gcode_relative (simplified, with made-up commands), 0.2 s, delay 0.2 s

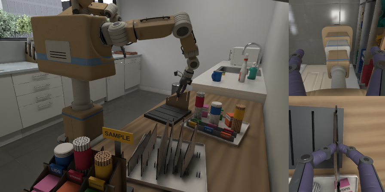R 369 -495 951, 12 31 -94, 98 -18 7, 0, tips 0 -8 145, 0 8 146. L 347 -5 1175, 0 0 -100, 0 -100 0, 126, tips 0 75 146, 0 -74 147. Base. Camera -692 -829 1309, 83 46 -32, 50 -87 3

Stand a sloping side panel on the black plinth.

T1 G91 G1 X0.0 Y0.0 Z0.0 A0.0 B0.0 C0.0 S8.2
T1 M100 (thumb) 0.0 -1.1 -0.1
T1 M100 (index) 0.0 1.0 0.0
